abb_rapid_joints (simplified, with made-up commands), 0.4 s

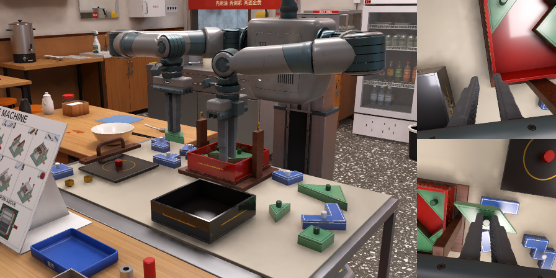R joints 92 35 -88 116 -87 92 -100, 530 -135 140, 0 0 -100, 1 -100 0, 13. L joints 95 31 -97 106 -87 84 -15, 579 117 113, -1 0 -100, -100 0 1, 27. Torso joints 680. Base. Camera 1533 828 517, -74 -61 -29, -63 78 -1
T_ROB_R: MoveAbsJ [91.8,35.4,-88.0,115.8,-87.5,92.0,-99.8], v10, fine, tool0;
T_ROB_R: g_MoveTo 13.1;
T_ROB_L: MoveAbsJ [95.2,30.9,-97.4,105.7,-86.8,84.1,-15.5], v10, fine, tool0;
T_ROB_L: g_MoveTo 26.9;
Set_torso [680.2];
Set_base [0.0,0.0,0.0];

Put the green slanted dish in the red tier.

T_ROB_R: MoveAbsJ [95.0,17.6,-86.8,105.8,-84.2,93.2,-91.3], v400, fine, tool0;
T_ROB_R: g_MoveTo 0.0;
T_ROB_L: MoveAbsJ [94.2,42.7,-98.4,99.2,-88.1,84.0,-33.2], v400, fine, tool0;
Set_torso [681.9];
